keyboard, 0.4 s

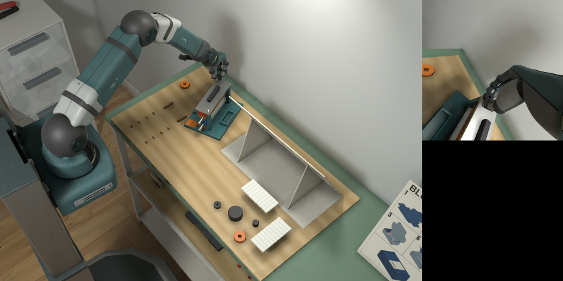R -4 1317 1353, 8 100 -5, 50 0 87, 18, tips 15 29 125, 22 62 125, 4 61 125. Base. Camera 1467, -2 78 62, 100 2 0

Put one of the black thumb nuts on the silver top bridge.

> f5 x15 thumb 1 5 -3 index 0 -3 -1 middle 0 -1 0
